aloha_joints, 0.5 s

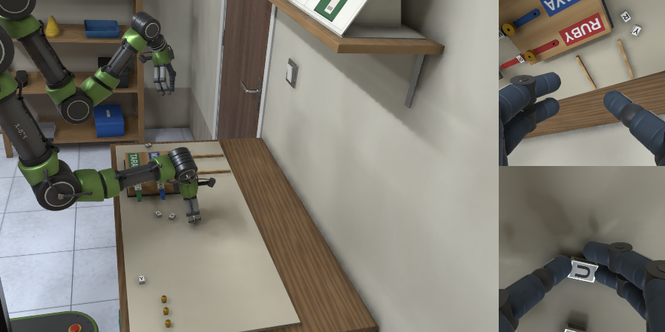R joints -18 11 81 29 -68 106, 569 -37 32, 20 -11 -97, -15 -99 8, 13, tips 0 -17 144, 12 10 145, -12 17 146. L joints 17 16 124 -12 -105 -140, 532 345 309, 17 -23 -96, 53 84 -11, 35, tips 0 27 145, 12 -25 147, -12 -26 146. Torso joints 758. Base. Camera 320 -1244 957, 28 82 -51, 96 -27 10
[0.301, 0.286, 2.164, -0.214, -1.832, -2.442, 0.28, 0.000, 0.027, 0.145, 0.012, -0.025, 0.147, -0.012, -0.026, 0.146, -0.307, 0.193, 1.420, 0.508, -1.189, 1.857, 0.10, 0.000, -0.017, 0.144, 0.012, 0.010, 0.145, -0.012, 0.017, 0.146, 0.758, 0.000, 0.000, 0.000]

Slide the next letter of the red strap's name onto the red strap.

[0.302, 0.287, 2.163, -0.214, -1.831, -2.442, 0.28, 0.000, 0.026, 0.145, 0.012, -0.026, 0.147, -0.012, -0.026, 0.147, -0.236, 0.305, 1.348, 0.645, -1.723, 1.124, 0.00, 0.000, -0.014, 0.144, 0.012, 0.012, 0.145, -0.012, 0.012, 0.145, 0.759, 0.000, 0.000, 0.000]
